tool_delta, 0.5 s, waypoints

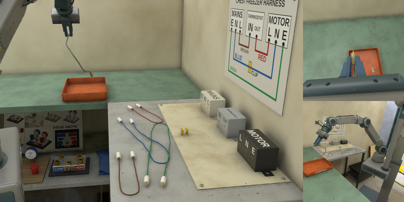R -367 175 1425, -9 82 57, 99 -1 16, 10. Camera 444, 0 33 95, 100 0 0

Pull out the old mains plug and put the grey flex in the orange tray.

R397499653501500499490
